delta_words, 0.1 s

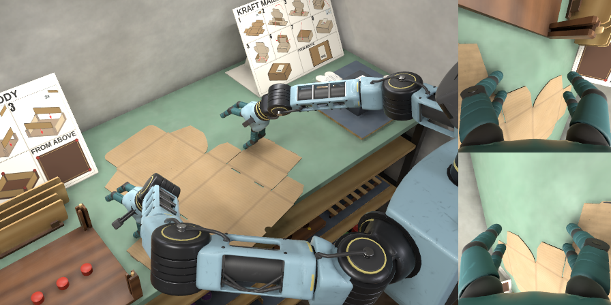R 30 959 1128, -47 78 41, 59 62 -51, 99, tips 19 -58 131, 19 57 131, -19 56 131, -19 -58 131. L -253 959 798, -47 78 41, -59 -63 51, 98, tips 19 58 131, 19 -56 131, -19 -56 132, -19 58 131. Base. Camera 1808, 0 69 73, 100 0 0

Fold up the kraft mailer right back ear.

R right 34 down 2 near 2 cw 1 open 8t500500500i500508498m500508498r500500499 L right 32 down 1 away 9 cw 3 open 4t500500500i500495499m500496499r500500500 B500500500
